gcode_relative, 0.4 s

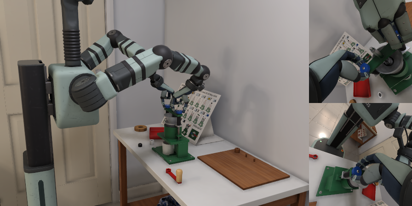R 514 -44 242, -1 0 -100, -85 53 1, 26, tips 13 20 104, 20 58 105, 5 58 106, -8 34 55. L 513 74 242, 0 0 -100, -100 -5 0, 25, tips 12 -20 105, 20 -57 106, 5 -57 105, -8 -33 55. Base. Camera -131 -1227 609, 39 89 -24, 92 -40 0

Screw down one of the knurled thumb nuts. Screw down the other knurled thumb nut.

T1 G91 G1 X-0.1 Y0.7 Z-0.5 A-0.2 B0.1 C-16.5 S7.6
T1 M100 (thumb) 1.5 11.6 -3.7
T1 M100 (index) -1.2 -9.0 -2.0
T1 M100 (middle) 0.0 -7.8 -3.0
T1 M100 (ring) 0.0 0.0 -2.1
T2 G91 G1 X-0.4 Y-0.3 Z0.0 A0.1 B0.2 C-15.1 S7.3
T2 M100 (thumb) 1.7 -13.8 -3.8
T2 M100 (index) -1.0 4.4 -1.5
T2 M100 (middle) 0.0 4.6 -1.4
T2 M100 (ring) 0.0 0.0 -2.1
